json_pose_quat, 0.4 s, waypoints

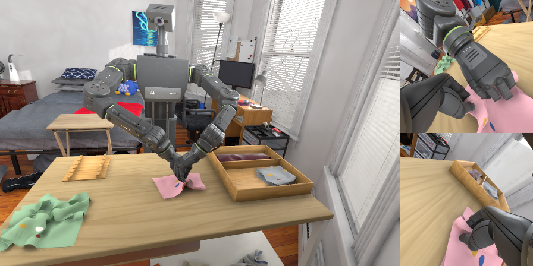R 515 32 17, 3 1 -100, 0 100 1, 1, tips 13 35 103, 18 48 105, 3 48 105, -11 44 102, -24 45 92. L 591 37 54, -1 0 -100, 0 100 0, 0, tips 14 -30 104, 17 -43 106, 4 -42 106, -10 -39 102, -23 -40 92. Base. Camera 1227 -99 499, -89 27 -37, 25 96 8
{"right": {"position": [0.515, 0.032, 0.017], "rotation": [0.017, 0.000, 1.000, 0.004], "gripper": 0.001, "thumb": [0.013, 0.035, 0.103], "index": [0.018, 0.048, 0.105], "middle": [0.003, 0.048, 0.105], "ring": [-0.011, 0.044, 0.102], "little": [-0.024, 0.045, 0.092]}, "left": {"position": [0.591, 0.037, 0.054], "rotation": [0.003, 0.001, -1.000, -0.002], "gripper": 0.000, "thumb": [0.014, -0.030, 0.104], "index": [0.017, -0.043, 0.106], "middle": [0.004, -0.042, 0.106], "ring": [-0.010, -0.039, 0.102], "little": [-0.023, -0.040, 0.092]}, "base": [0.000, 0.000, 0.000]}

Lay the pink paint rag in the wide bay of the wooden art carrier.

{"right": {"position": [0.514, 0.033, 0.044], "rotation": [0.028, 0.000, 1.000, -0.002], "gripper": 0.000, "thumb": [0.018, 0.069, 0.081], "index": [0.016, 0.026, 0.094], "middle": [0.004, 0.035, 0.100], "ring": [-0.011, 0.041, 0.102], "little": [-0.024, 0.044, 0.091]}, "left": {"position": [0.591, 0.037, 0.058], "rotation": [-0.002, 0.001, -1.000, -0.004], "thumb": [0.019, -0.069, 0.080], "index": [0.015, -0.019, 0.092], "middle": [0.004, -0.028, 0.098], "little": [-0.023, -0.041, 0.092]}}
